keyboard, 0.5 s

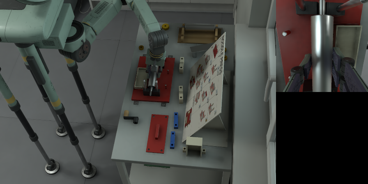R -86 1496 1215, -15 99 4, -98 -15 15, 35. Base. Camera 1560, -9 80 59, 99 11 0

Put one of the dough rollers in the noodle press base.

> x10
